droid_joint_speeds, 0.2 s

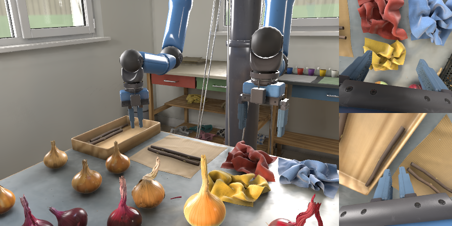R joints -13 21 81 0 -103 -36, 551 -108 94, 0 1 -100, -75 66 1, 18. L joints 15 21 95 0 -115 -15, 531 333 162, 0 0 -100, 0 100 0, 94. Torso joints 696. Base. Camera 1262 589 452, -75 -58 -31, -60 80 -3

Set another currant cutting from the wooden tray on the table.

[0.28, 0.01, -0.01, -0.03, 0.00, 0.38, 0.81, 0.00, 0.00, 0.00, 0.00, 0.00, 0.00, 0.00, 0.000, 0.000, 0.000, 0.00]
